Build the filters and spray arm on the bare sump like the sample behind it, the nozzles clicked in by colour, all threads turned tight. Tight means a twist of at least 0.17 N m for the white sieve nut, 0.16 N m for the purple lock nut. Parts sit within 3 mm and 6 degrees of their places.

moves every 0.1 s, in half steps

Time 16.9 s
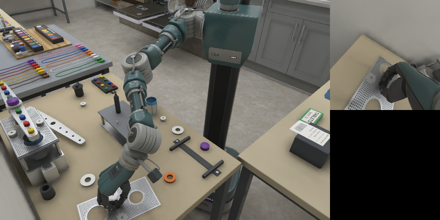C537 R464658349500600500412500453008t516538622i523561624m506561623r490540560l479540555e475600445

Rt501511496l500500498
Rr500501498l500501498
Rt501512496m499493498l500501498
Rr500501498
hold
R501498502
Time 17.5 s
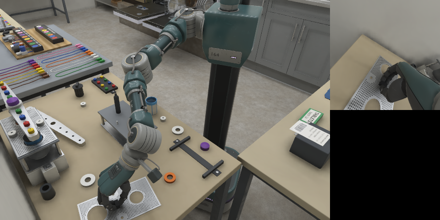C537 R464657349500600500412500453007t516538622i523561624m506560624r490541557l478541552e475600445

Rt501513495i499493498m500493497r499502499l500501499
hold
hold
R504498502
R504496502
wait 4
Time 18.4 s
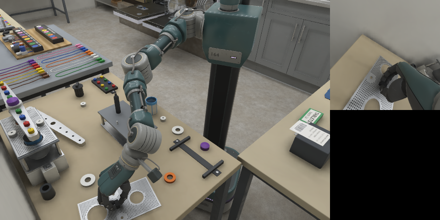C537 R464657349500600500412500453007t516538622i523561624m506560624r490543556l478542551e475600445

hold
R501496502
hold
hold
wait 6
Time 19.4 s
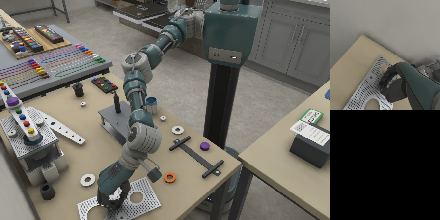C537 R464657349500600500412500453007t516538622i523561624m506560624r490543556l478542551e475600445

R502476503500496500500
R502452503500490500500
R502430506500478500500
R502424509500468500500e460462524
